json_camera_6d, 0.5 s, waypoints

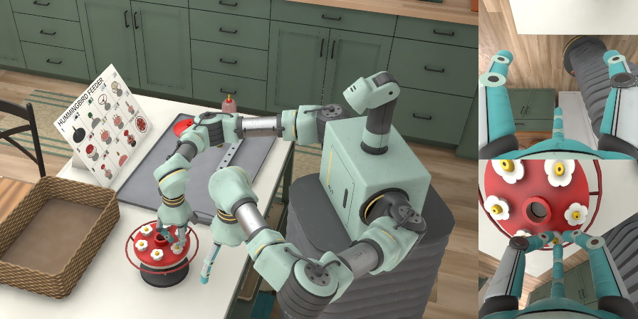R -179 228 1637, -1 78 63, 100 3 -2, 16, tips 0 -16 147, 14 8 147, -14 8 147. L -20 240 1359, -1 78 63, -23 -61 76, 142, tips 0 82 147, 71 -41 147, -71 -41 147. Base. Camera 1362, 1 -78 -63
{"right": {"position": [-0.179, 0.228, 1.637], "rotation": [0.031, -0.627, 0.779, 0.999, 0.028, -0.017], "gripper": 0.016, "thumb": [0.000, -0.016, 0.147], "index": [0.014, 0.008, 0.147], "middle": [-0.014, 0.008, 0.147]}, "left": {"position": [-0.020, 0.240, 1.359], "rotation": [-0.973, 0.140, -0.184, -0.231, -0.612, 0.756], "gripper": 0.142, "thumb": [0.000, 0.082, 0.147], "index": [0.071, -0.041, 0.147], "middle": [-0.071, -0.041, 0.147]}, "base": [0.000, 0.000, 0.000]}

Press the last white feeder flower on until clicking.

{"right": {"position": [-0.173, 0.209, 1.684], "rotation": [0.031, -0.625, 0.780, 0.999, 0.029, -0.017], "gripper": 0.015, "thumb": [0.000, -0.016, 0.146], "index": [0.013, 0.008, 0.146], "middle": [-0.014, 0.008, 0.147]}, "left": {"position": [-0.018, 0.238, 1.360], "rotation": [-0.973, 0.139, -0.185, -0.231, -0.611, 0.757], "gripper": 0.142, "thumb": [0.000, 0.082, 0.147], "index": [0.071, -0.041, 0.147], "middle": [-0.071, -0.041, 0.147]}, "base": [0.000, 0.000, 0.000]}
